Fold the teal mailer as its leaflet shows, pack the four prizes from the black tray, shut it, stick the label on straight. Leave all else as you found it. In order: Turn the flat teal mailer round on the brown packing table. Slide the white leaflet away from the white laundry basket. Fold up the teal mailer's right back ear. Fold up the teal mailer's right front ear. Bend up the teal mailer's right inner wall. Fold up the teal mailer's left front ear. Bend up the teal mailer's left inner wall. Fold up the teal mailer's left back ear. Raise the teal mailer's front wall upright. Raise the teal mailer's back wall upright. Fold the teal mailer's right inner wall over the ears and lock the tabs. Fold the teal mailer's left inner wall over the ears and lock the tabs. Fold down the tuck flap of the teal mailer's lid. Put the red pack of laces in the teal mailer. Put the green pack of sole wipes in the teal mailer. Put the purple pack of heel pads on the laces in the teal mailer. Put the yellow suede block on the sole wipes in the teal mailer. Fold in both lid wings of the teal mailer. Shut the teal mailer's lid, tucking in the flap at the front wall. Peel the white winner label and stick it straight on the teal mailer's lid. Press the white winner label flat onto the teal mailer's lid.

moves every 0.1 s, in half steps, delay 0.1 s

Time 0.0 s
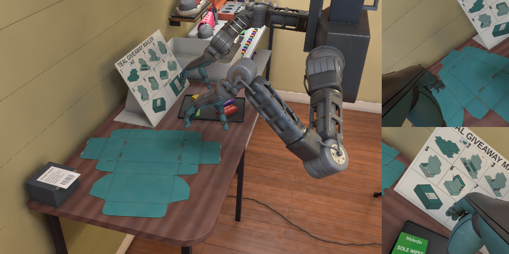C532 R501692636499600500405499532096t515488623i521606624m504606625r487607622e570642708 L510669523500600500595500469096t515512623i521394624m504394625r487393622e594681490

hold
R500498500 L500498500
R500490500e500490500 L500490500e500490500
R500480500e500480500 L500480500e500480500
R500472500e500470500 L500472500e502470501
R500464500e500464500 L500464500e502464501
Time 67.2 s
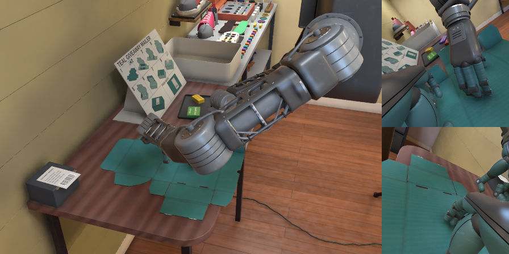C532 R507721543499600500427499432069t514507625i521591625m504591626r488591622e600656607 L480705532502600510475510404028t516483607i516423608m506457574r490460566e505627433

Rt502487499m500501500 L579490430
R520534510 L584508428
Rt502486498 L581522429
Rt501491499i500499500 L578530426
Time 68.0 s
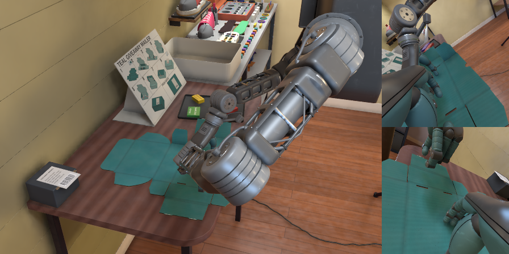C532 R508721543500600500427500432065t515509625i521588626m504590625r488591622e600656607 L509712500502599511475511404028t516483607i516423608m506457574r490460566e519620401

Rt501499500 L535560448498500499500
Rt501498500i500501500m500500501 L517538480
Rt501497500 L506522502
Rm500501500 L505518506
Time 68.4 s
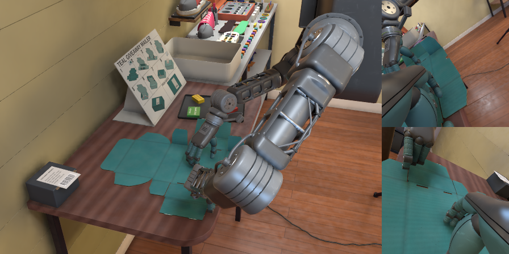C532 R508721544499600500427499432065t515509624i521588626m504589625r488591622e600656607 L514723492502599510475511404028t516483607i516423608m506457574r490460566e524622397

Rt500496501i500502500 L504514508
L507506513
L509504518
L510502520
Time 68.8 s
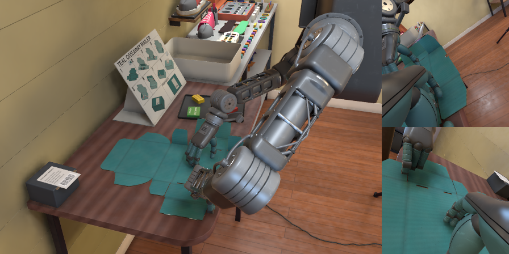C532 R508721543500600500427500432066t515508624i521588626m504589625r488591622e600656607 L514724494502599510475510404029t516483607i516423608m506457574r490460566e523624399

L508502515
Lt500501500
Rt501495500
hold
hold
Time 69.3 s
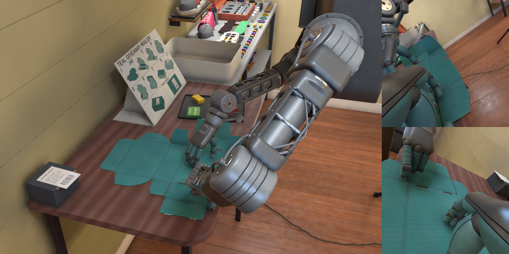C532 R508721543500600500427500432066t515508624i521589626m504589625r488591622e600656607 L515724496502599510475510404029t516484607i516423608m506457574r490460566e522625400

L506502502
L506502506
L508496509
L508486509t500499500
L507472511t500498499
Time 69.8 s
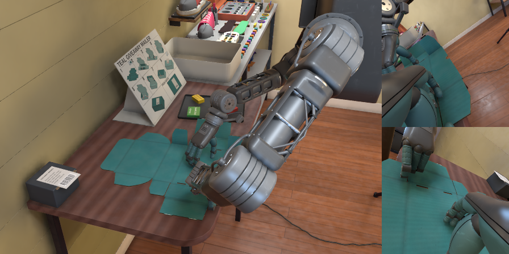C532 R508721543499600500427500432066t514508624i521588626m504589625r488591622e600656607 L515724497502600510475510404031t516485607i516423608m506457574r490460566e522625401

L508460515e489480494
L511452526t500497498e486480498
L515450540t499496498e486486504
L520454555
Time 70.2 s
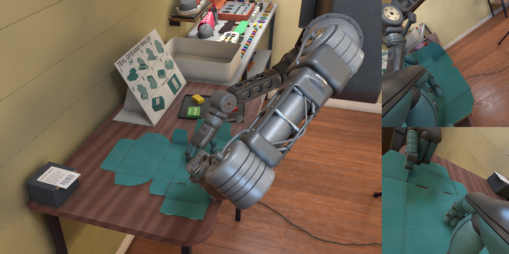C532 R507721543499600500427499432066t514507624i521588626m504589625r488591622e600656608 L515715499502600509475509404031t517486607i516423608m506457574r490460566e521621399

L523464568t499496498
L526484577503502497500t499496498
L526504577
L523524566
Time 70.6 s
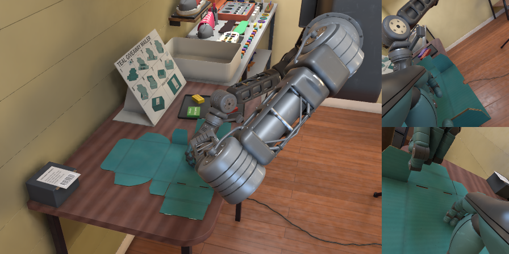C532 R508721543499600500427499432067t514508624i521588626m504590625r488591622e600656607 L519708513503600510474510404025t516480605i516423608m506457574r490460566e517622404

L520540557t499503501
L517550545
L514552536502500501500t500503501
L510548522
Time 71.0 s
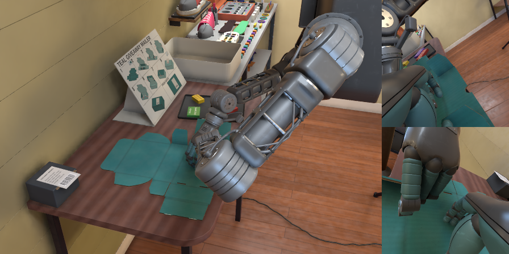C532 R508721543499600500427500432067t515508624i521589626m504591625r488591622e600656607 L522716524503599510474510404027t515482606i516423608m506457574r490460566e516631415

L509536511t500502501
L505522504
hold
L504508499t501501500
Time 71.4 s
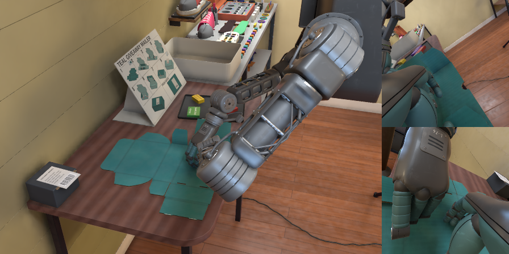C532 R508721543499600500427499432067t515508624i521588626m504591625r488591622e600656607 L523722526502599510474510404029t516483607i516423608m506457574r490460566e517635420

Lt500501500
L505484497
L505448497e490478480
L492416491t500501500e484460470
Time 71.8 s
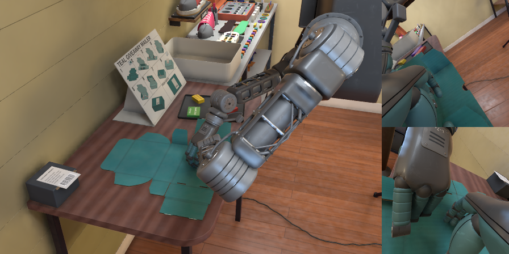C532 R508721543499600500427500432067t514508624i521589626m504591625r488591622e600656607 L523719526502599510474510404029t516484607i516423608m506457574r490460566e517635419

L475406480
L454428460t500499500
L431462445
L423492432
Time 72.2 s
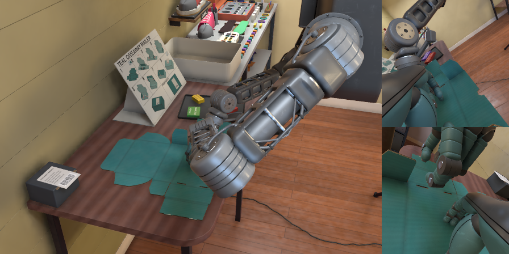C532 R508721543499600500427500432067t515508624i521589626m504591625r488591622e600656607 L515702520502599510474510404029t516484607i516423608m506457574r490460566e513625411

L425514424
L435530419
L446540414
L452546412498500499500
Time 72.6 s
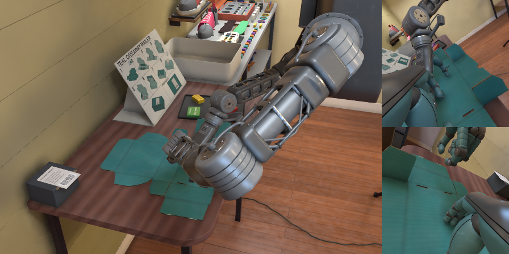C532 R508721543499600500427499432067t515508624i521589626m504591625r488591622e600656607 L499705504503599511474511404029t516483607i516423608m506457574r490460566e516619403

L457550411
L463556413
L470566415
L483556440e508514501
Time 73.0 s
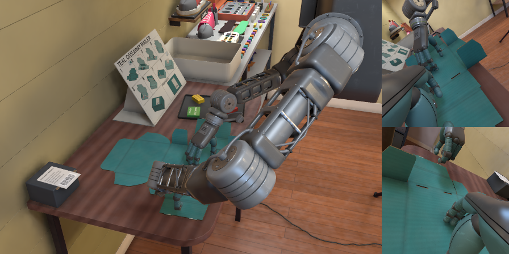C532 R508721543499600500427500432067t515508624i521589626m504591625r488591622e600656607 L489716485503599511474511404029t516483607i516423608m506457574r490460566e521620399

L497536476499500502500
L502520501
L507520504
L506514508
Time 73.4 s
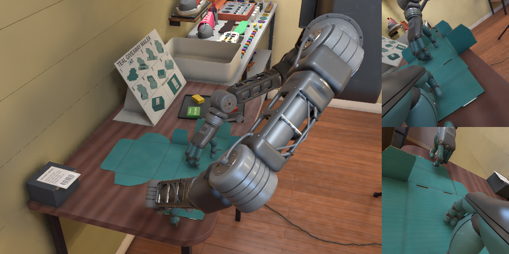C532 R508721543499600500427500432067t514508624i521589626m504591625r488591622e600656607 L487723480503599511474511404029t516483607i516423608m506457574r490460566e522623400

L507506513
L510506520
L512506521
L510506516
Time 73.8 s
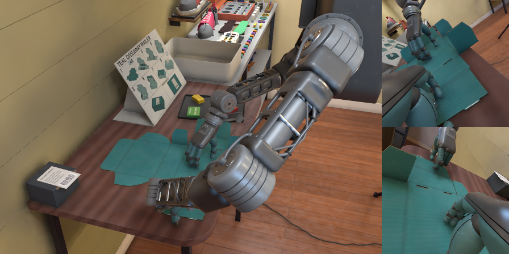C532 R508721543499600500427499432067t514508624i521588626m504590625r488591622e600656607 L487724483502599510474510404029t516483607i516423608m506457574r490460566e522624401

L510506509501500498500
Lt500501500
L508506502
hold
L508506502
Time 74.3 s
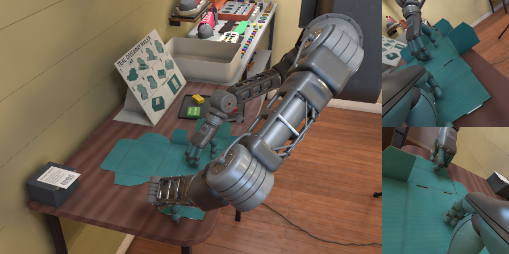C532 R508721543499600500427499432067t514508624i521588626m504591625r488591622e600656607 L487724484502599510474510404029t516484607i516423608m506457574r490460566e521625402

L509504505
L508498507
L509486505
L508474507
